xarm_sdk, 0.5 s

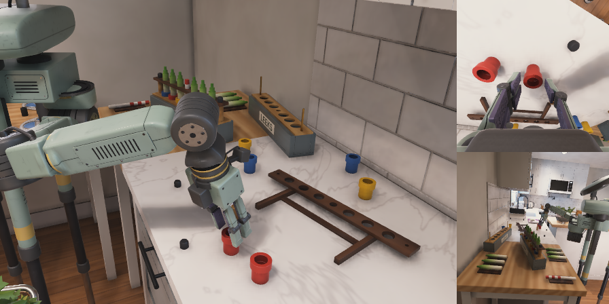R 632 -393 63, 22 21 -95, -69 72 0, 45. Base. Camera 606 -991 512, 3 90 -44, 100 -3 1
arm.set_servo_cartesian([632.1, -393.1, 63.4, -179.9, 17.7, -136.4])
arm.set_gripper_position(322)
base.move(0.0, 0.0, 0.0)

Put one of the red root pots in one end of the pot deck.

arm.set_servo_cartesian([633.3, -391.2, 57.0, -179.9, 17.8, -136.4])
arm.set_gripper_position(244)
base.move(-0.2, 0.0, 0.0)
